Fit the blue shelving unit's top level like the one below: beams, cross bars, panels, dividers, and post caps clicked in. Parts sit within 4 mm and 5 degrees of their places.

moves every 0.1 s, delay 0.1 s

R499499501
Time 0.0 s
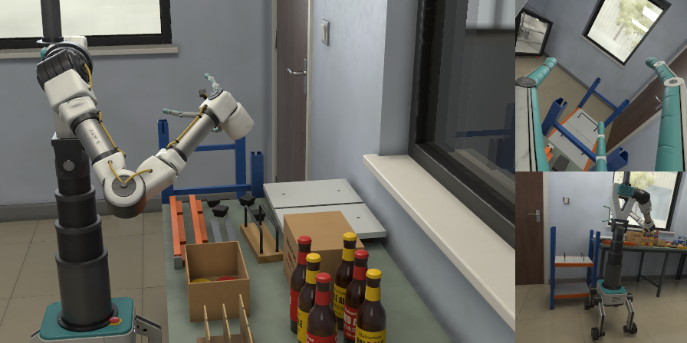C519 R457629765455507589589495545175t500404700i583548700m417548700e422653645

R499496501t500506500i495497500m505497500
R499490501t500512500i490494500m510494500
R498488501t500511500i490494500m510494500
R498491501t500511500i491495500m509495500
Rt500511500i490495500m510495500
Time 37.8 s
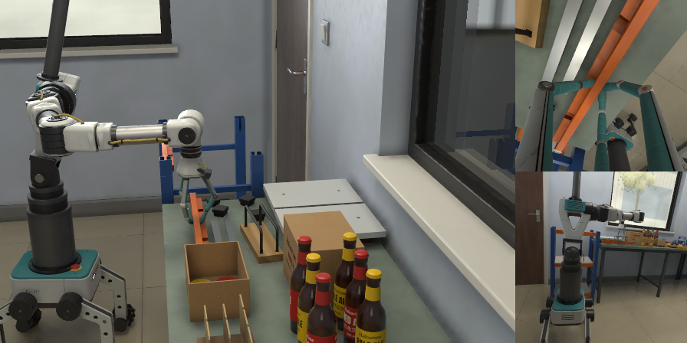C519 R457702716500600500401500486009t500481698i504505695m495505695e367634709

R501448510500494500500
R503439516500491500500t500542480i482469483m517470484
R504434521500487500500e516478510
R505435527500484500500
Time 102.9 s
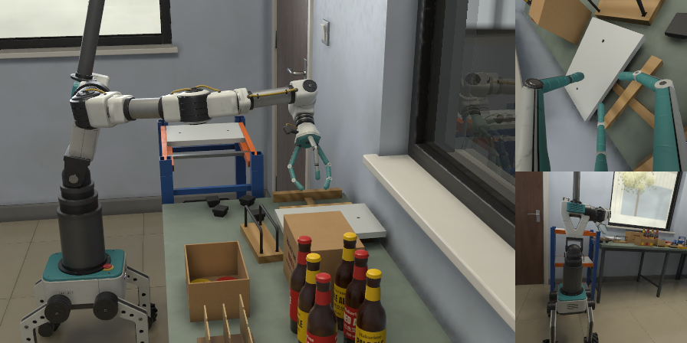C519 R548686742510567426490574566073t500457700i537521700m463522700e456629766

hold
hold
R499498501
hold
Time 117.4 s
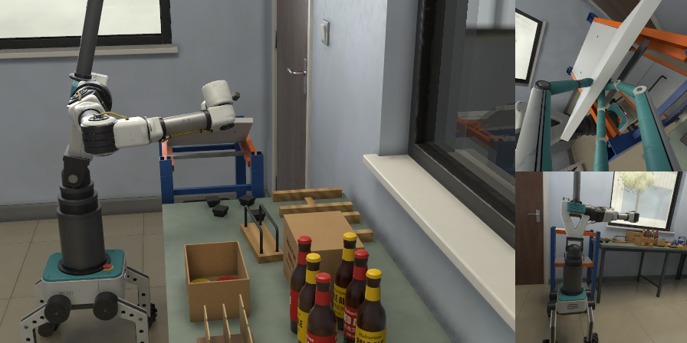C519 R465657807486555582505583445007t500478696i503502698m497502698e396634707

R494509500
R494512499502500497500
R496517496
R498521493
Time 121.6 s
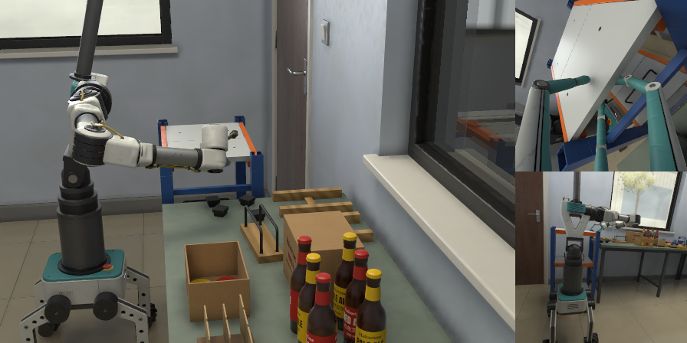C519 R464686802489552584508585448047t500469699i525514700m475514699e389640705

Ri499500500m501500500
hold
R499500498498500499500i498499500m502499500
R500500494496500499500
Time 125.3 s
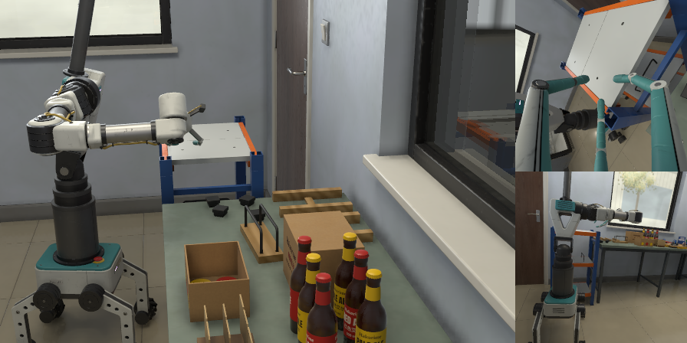C519 R446663790503556583500583444052t500468699i528516699m472516699e356638716

hold
hold
hold
hold
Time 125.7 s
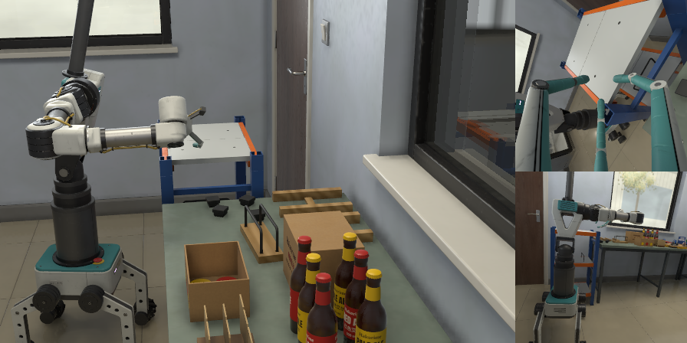C519 R446664788502555583500583445052t500468699i528516699m472516699e356638715

hold
hold
hold
R501500495499502500500t500505500i496498500m504498500
R505501488499505500500t500510500i491495500m509495500
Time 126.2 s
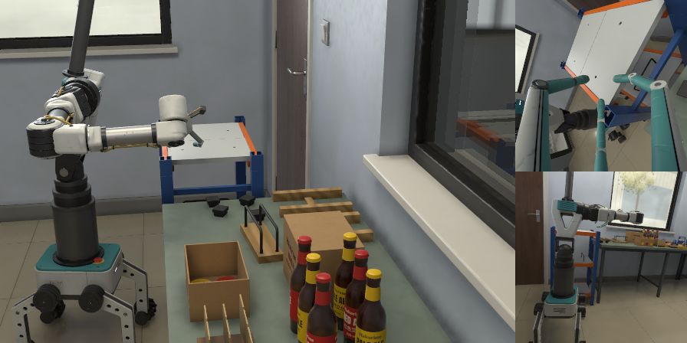C519 R446663789502556583500583444052t500468699i528516699m472516699e356638716

R510504474498511500500t500505499i494496499m506497499
R515506463498515500500t500518494i477487492m523487492
R519509452497520501500t500503500i498499500m502499500
R523511446496522501500t500506499i492495498m508496498
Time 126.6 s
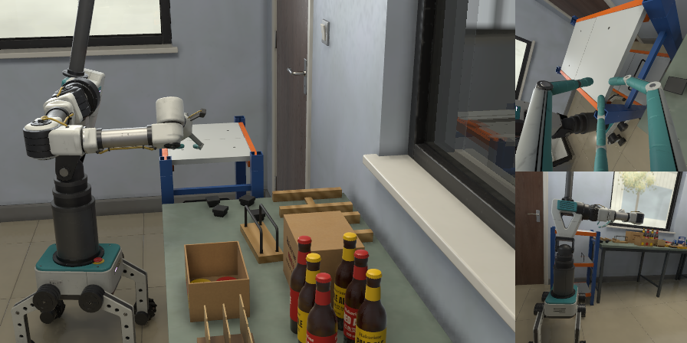C519 R449665782510557582494582443024t500480697i515509697m485509697e353639715

R525511442495524502500t500494503i509505504m492505504
R525511441495524501500t500496502
R525511441495525502500
R525511442496525502500m498501501
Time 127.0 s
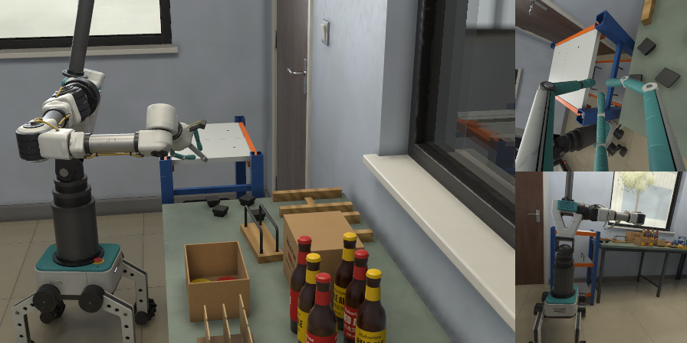C519 R459669762530561574478579444026t500480699i517510699m484510699e348640715

R526511442496525502500
R526511443496524502500
R527511443496524503500
R527510443496525503500
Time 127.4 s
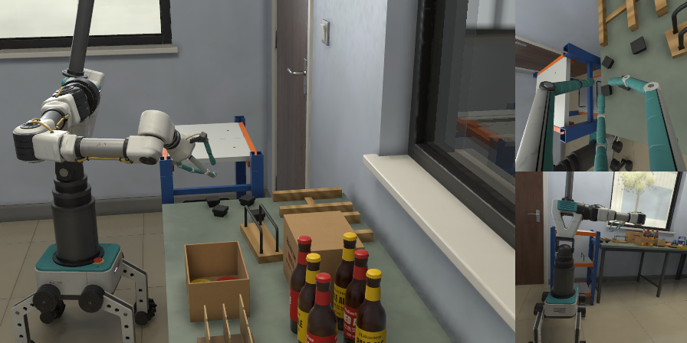C519 R469674741547564560460576449030t500479699i519511699m482511700e347640715

R527510443496525503500
R527511443497525503500
R528511443497525503500
R528511444497524504500
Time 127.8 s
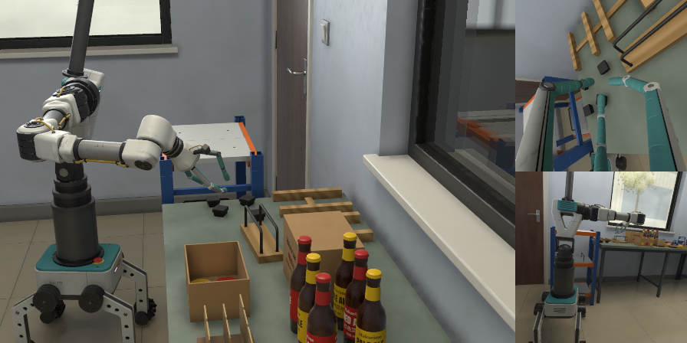C519 R479678720559568543444573460030t500479699i519511699m482511700e350640715

R526510447497523504500
R523508453498521503500e525495501
R518506464499517502500e521495502
R512503474499512501500e517495502
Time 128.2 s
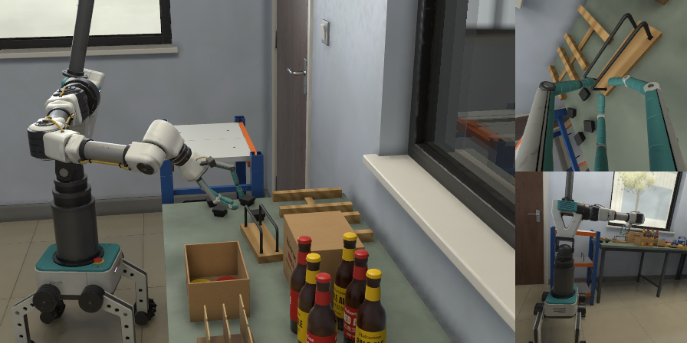C519 R488683700565572524432569475030t500479699i519511699m482511700e358639716

R506500487
R502500495
R500498500499501500500
hold
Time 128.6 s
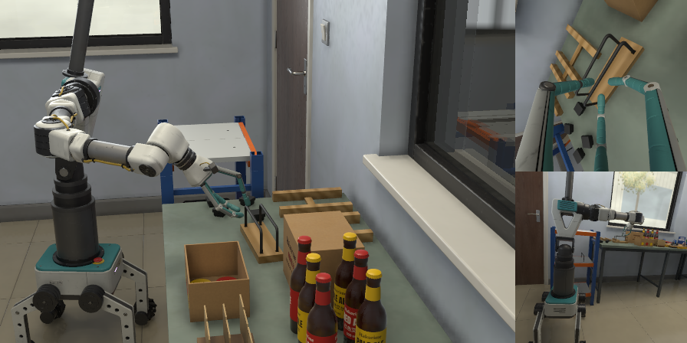C519 R492684692566573517429568482030t500479699i519511699m482511700e361637716

hold
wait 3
R498497502
hold
hold
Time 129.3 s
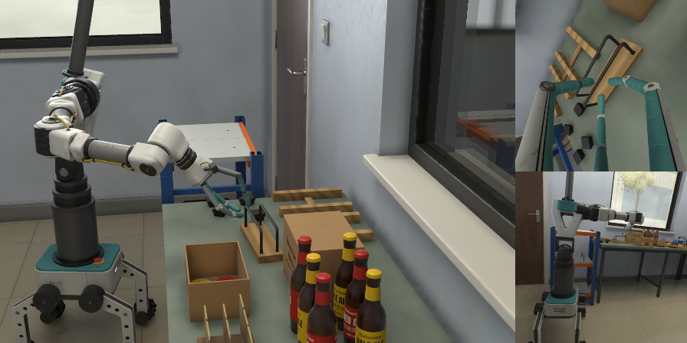C519 R492684692566573517429568482030t500479699i519511699m482511700e361637716

hold
R499498502
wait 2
R502502503
R507507504
R513515505
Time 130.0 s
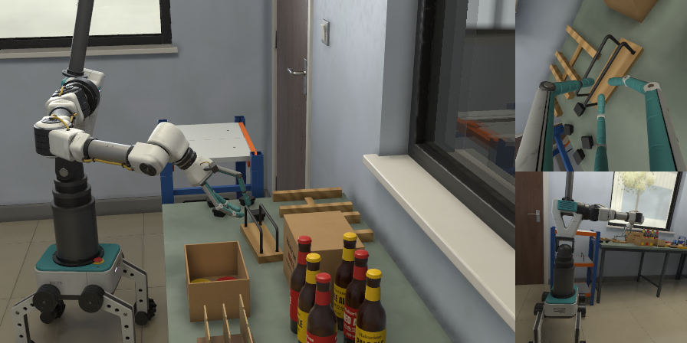C519 R492684693566573517429568482030t500479699i519511699m482511700e361637716

R518520506
R519521506
R518517506
R513510504500501500500
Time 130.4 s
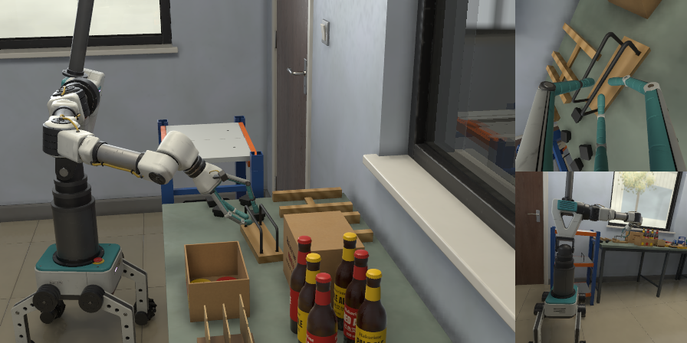C519 R498691694566573517429568482030t500479699i519511699m482511700e366638717

R509504504
R504500503
hold
hold
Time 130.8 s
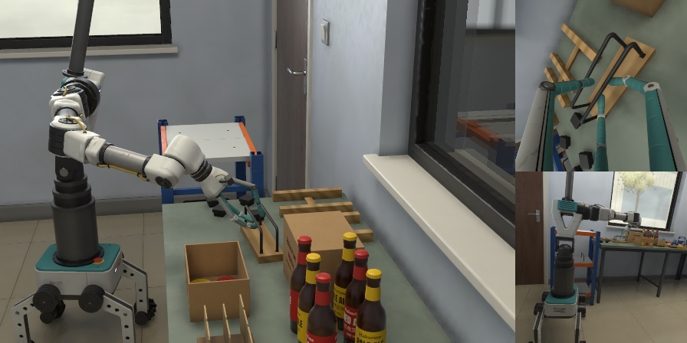C519 R502693695566573517429568483030t500479699i519511699m482511700e370638718

Rt500503500i498499500m502498500
Rt500505500i496498500m504497500
Rt500505500i496498500m504497500
Rt500505500i496498500m505498500
Rt500505500i496498500m505498500
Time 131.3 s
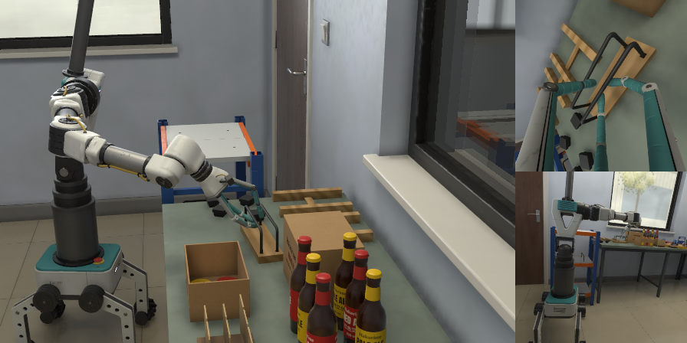C519 R502693695566573517429568483021t500484699i515509699m485508700e370638718

Rt500505500i496498500m505497500
Rt500505500i496497500m504497500
Rt500505500i496497500m504497500
Rt500505500i496498500m505497500
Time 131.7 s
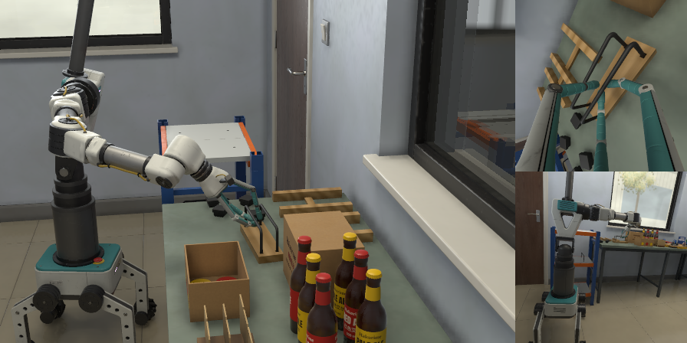C519 R502693695566573517429568483009t500491699i510506699m491505700e370638718

Rt500505500i496498500m505497500
Ri496498500m504498500
Ri496497500
Rt500504499i497498499m505497498
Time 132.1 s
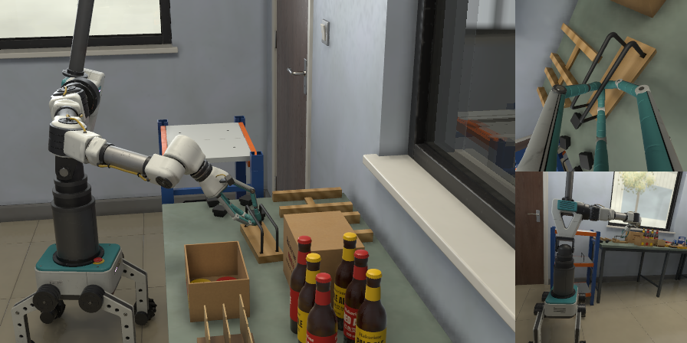C519 R502693695566573517429568483000t500495700i506504700m495504701e370638718

Rt500509497i491495496m511493495
Rt500513495i486492493m516490492
Rt500514494i485491492m517489491
Ri485491493m517489492
R499496501
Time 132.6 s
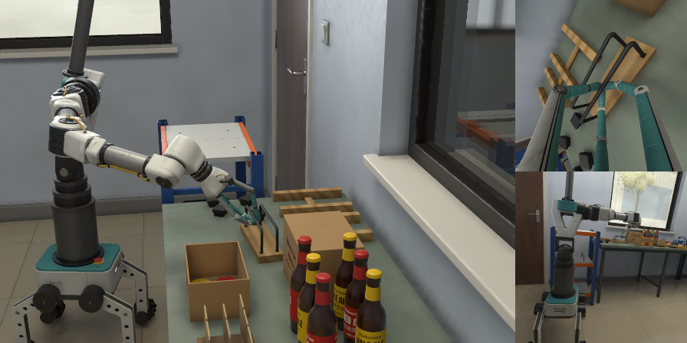C519 R502693695566573517429568483000t500497700i505504699m496504700e370638718

R499492501
R498485503
R498477506500499500500
R495470513500497500500
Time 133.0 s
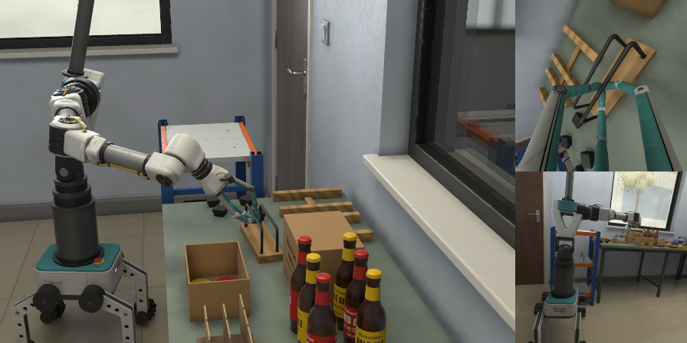C519 R502691695566573517429568483000t500497699i505504699m496504700e370638718

R493464522500495500500
R490462534500492500500
R487461545500489500500
R484463553500487500500
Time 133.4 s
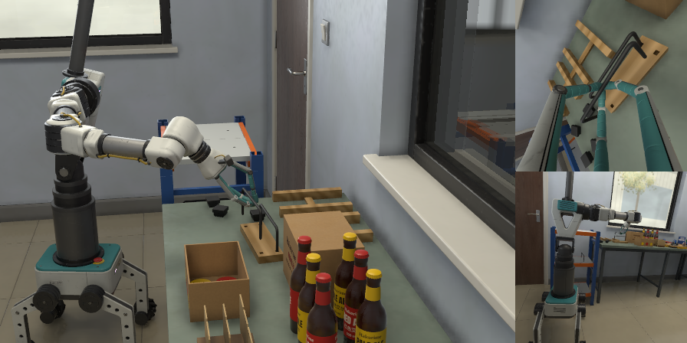C519 R500680703565573521430568478000t500497699i505504699m496504700e368636717

R483465558500486500500
R482468561500486500500
R482472562500485500500
R482478564500484500500
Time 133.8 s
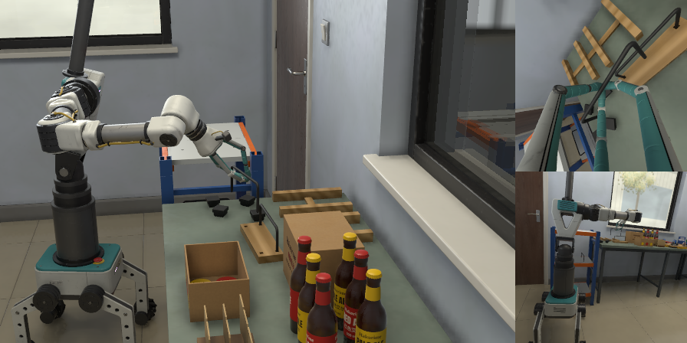C519 R494669722561573530435568468000t500497699i505504699m496504700e364635717

R482484565500484500500e499497499
R482487566501484501500e500496499
R482488567501484501500
R482489567501484500500
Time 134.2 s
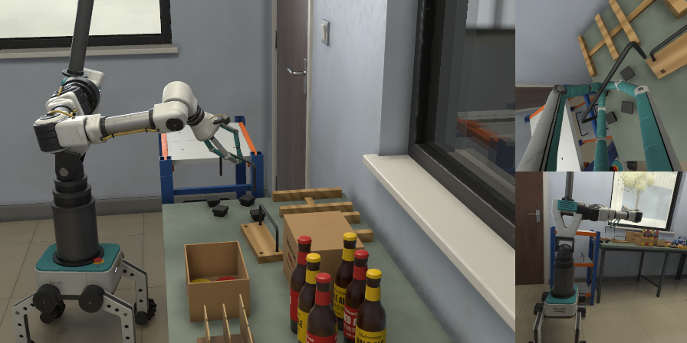C519 R488664744555573540441568456000t500497699i505504699m496504700e362634717

R482490568500484500500
R481490567500484500500
R481490568500483500500
R482491568501483500500
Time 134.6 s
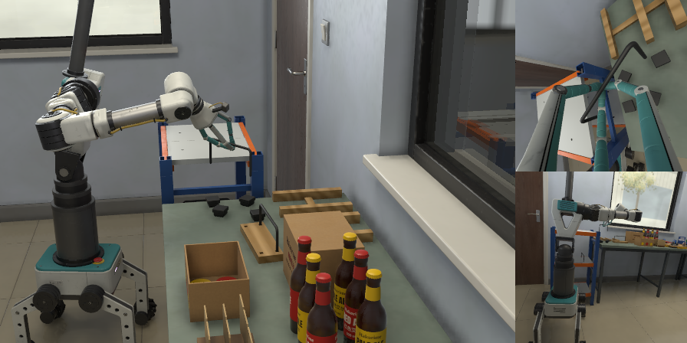C519 R482661767546573549450568446000t500497699i505504699m496504700e364633717

R482492567501483500500e516492503
R482493567501484500500e519491505
R482494568500484500500e521491506
R482496568500484500500e524491507
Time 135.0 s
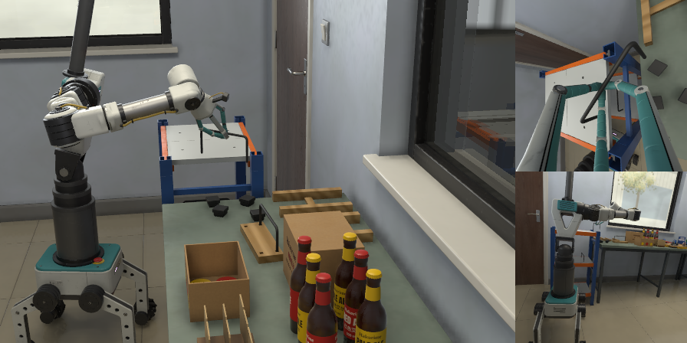C519 R476659790536573558461568438000t500497699i505504699m496504700e369631718

R482497568500484500500e527491509
R482498568501484500500e528490510
R482497569501484500500
R482498568500484500500
